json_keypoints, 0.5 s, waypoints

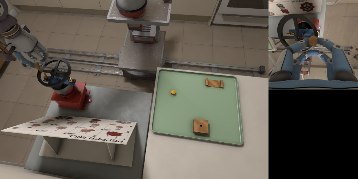R 769 -254 282, 1 5 -100, 2 -100 -5, 17, tips 19 -16 146, 18 16 146, -18 4 143, -18 -6 143. Base. Camera 1119 217 832, -45 -14 -88, -17 98 -7
{"arm": {"points": [768.3, -260.0, 401.4, 768.8, -236.1, 282.4, 769.6, -272.6, 280.7], "thumb": [18.7, -16.1, 146.5], "index": [18.4, 16.4, 146.2], "middle": [-18.4, 4.4, 142.7], "ring": [-18.4, -6.0, 143.1]}, "base": [0.0, 0.0, 0.000]}

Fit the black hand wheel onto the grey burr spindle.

{"arm": {"points": [770.1, -267.1, 389.7, 770.9, -251.8, 270.2, 771.4, -273.4, 269.4], "thumb": [18.7, 4.9, 136.5], "index": [18.4, -12.6, 132.3], "middle": [-18.4, -13.8, 132.6], "ring": [-18.4, 13.0, 132.9]}, "base": [0.0, 0.6, 0.000]}
